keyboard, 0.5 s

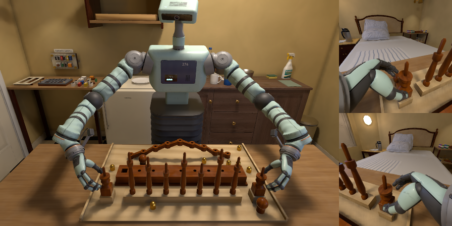R -235 510 543, 71 71 1, 1 0 -100, 50, tips 13 8 104, 20 71 105, 5 71 105. L 342 511 548, -71 71 -1, -1 0 100, 50, tips 12 -8 105, 20 -71 105, 6 -71 105. Base. Camera 611, 0 42 91, 100 -1 0

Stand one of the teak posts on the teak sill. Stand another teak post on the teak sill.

R> d14 f36 s1 x12 thumb 0 7 1 index 0 -6 0 middle 0 -6 0 L> a14 f35 s1 x11 thumb 0 -6 0 index 0 6 0 middle 0 7 0
